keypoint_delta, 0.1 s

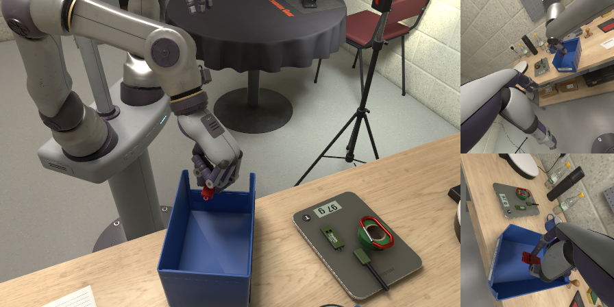R -48 516 502, -23 97 -9, 82 15 -56, 0, tips 16 35 136, 24 68 138, 6 31 80, -11 28 70. L -123 324 908, 0 100 0, -68 0 74, 106, tips 17 12 136, 28 -115 137, 5 -116 138, -18 -116 134. Camera 1568, -1 66 75, 100 2 0

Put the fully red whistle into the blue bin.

R499509501497499502504501497t503509497i499491497m500501499r500500500 L500500500
